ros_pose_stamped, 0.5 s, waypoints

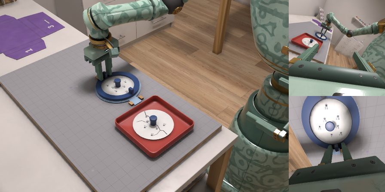R 464 -484 46, 0 -1 -100, 100 -5 0, 29. L 428 40 203, -20 -98 -7, -93 16 33, 110. Camera 1001 158 671, -57 -49 -66, -65 76 -1
right_pose: {position: {x: 0.4640, y: -0.4843, z: 0.0460}, orientation: {x: 0.723, y: 0.690, z: -0.005, w: 0.005}}
right_gripper: {position: 0.0288}
left_pose: {position: {x: 0.4282, y: 0.0395, z: 0.2026}, orientation: {x: 0.553, y: -0.479, z: 0.337, w: 0.593}}
left_gripper: {position: 0.1100}

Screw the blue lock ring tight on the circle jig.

right_pose: {position: {x: 0.4646, y: -0.4825, z: 0.0515}, orientation: {x: 0.352, y: 0.936, z: 0.006, w: -0.002}}
left_pose: {position: {x: 0.4280, y: 0.0395, z: 0.2026}, orientation: {x: 0.553, y: -0.479, z: 0.337, w: 0.593}}
